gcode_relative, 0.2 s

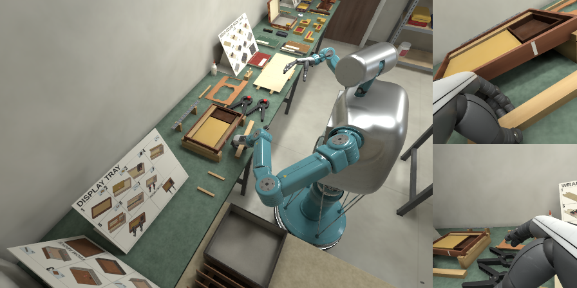R 410 -314 210, 7 83 -55, 99 2 16, 96, tips 15 -12 123, 21 106 124, 4 106 125. L 505 167 20, 3 -26 -97, -99 -13 0, 24, tips 15 -26 125, 24 -65 126, 7 -64 126. Base. Camera 226 949 1011, 31 -57 -76, -87 -49 1

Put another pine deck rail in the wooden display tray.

T2 G91 G1 X0.0 Y0.0 Z0.0 A0.0 B0.0 C0.0 S6.2
T2 M100 (thumb) 2.3 -22.2 -7.4
T2 M100 (index) -1.9 10.8 -3.5
T2 M100 (middle) -0.9 7.0 -3.7
